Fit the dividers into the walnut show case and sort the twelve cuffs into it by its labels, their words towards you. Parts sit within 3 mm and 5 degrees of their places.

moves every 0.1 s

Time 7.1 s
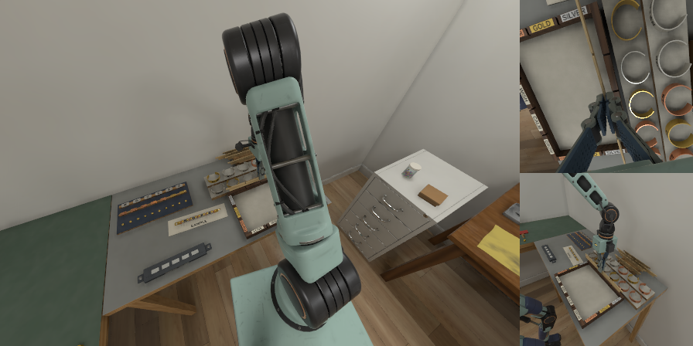C549 R501648374502599490457510590002e500519316

R516511465496500499500
R510514477
R506514488
R502509495
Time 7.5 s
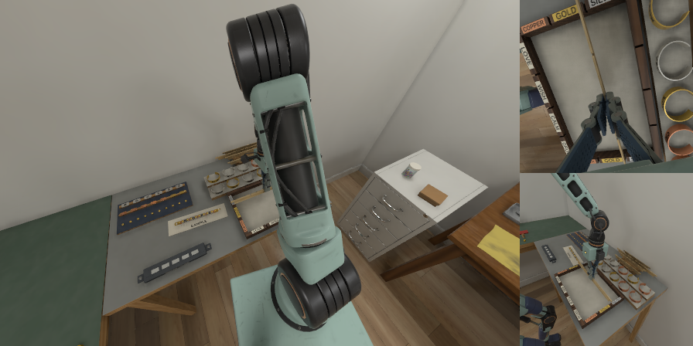C549 R506653363503599486457514589002e501518315

hold
hold
hold
R501503501501500499500
R503505502
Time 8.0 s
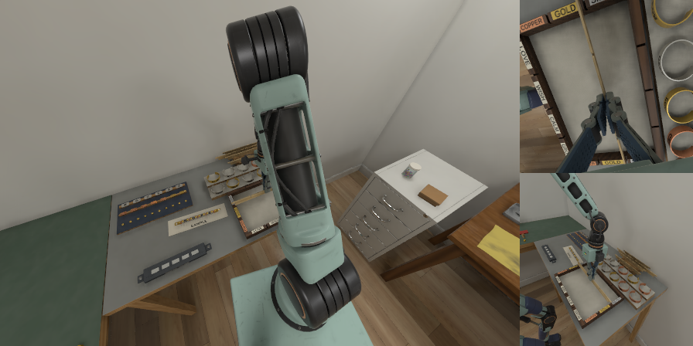C549 R506654363503599487457514589002e501518316

R504504502
R503503502
R502503501
R500504500501501499500
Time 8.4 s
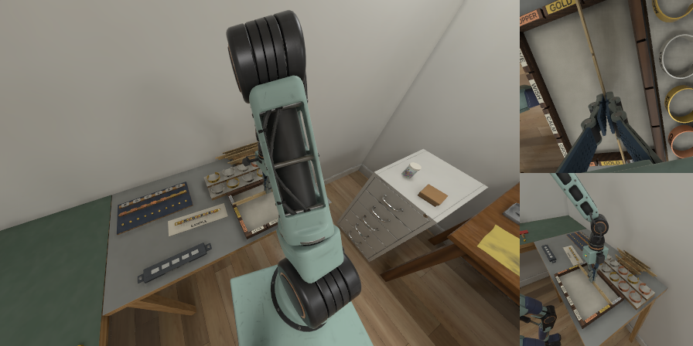C549 R507656364504599487457513589002e501519317

R500505500
R500507500501500498500
R499507500
R499506500
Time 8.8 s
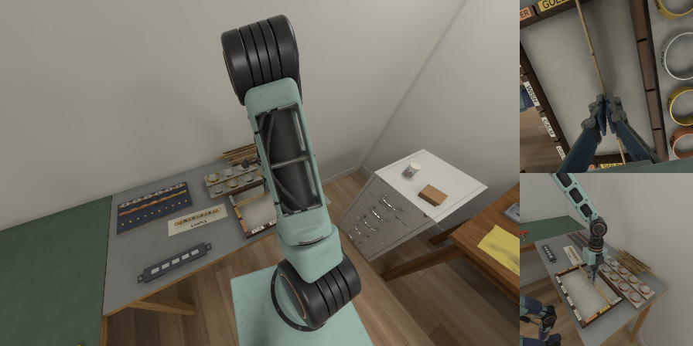C549 R507659364507599489458513590002e499520318

hold
R500501501
R499501501
R499501502
